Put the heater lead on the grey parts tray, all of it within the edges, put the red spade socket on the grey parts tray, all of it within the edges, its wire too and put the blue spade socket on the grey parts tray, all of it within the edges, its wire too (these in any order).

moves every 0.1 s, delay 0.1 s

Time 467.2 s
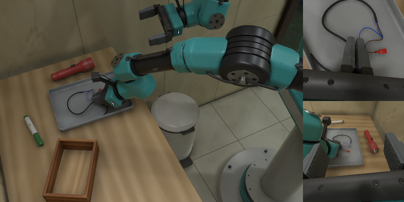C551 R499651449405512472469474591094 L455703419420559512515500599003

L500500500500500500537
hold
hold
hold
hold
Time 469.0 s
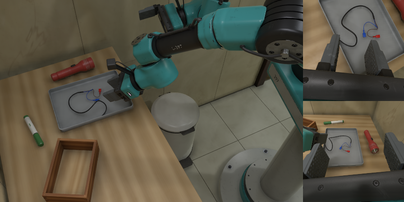C551 R498651449405512471469474591094 L472677408420558513515500599044

L515479486
L508488491
hold
hold
hold
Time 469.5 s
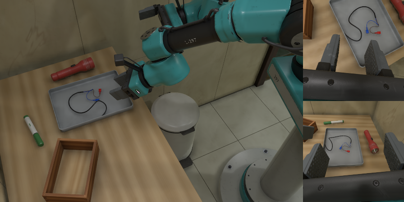C551 R499651449405512472469474591094 L477670403420559513515500599044

hold
hold
hold
hold
hold
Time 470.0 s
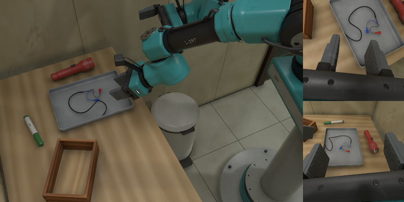C551 R499651449405512472469474591094 L477670403420559512515500599044

hold
hold
hold
hold
hold
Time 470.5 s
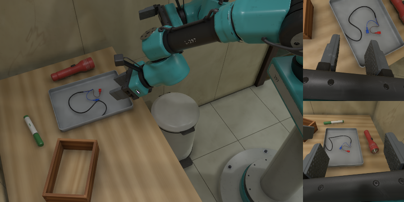C551 R499651449405512472469474591094 L477670403420559512515500599044

done
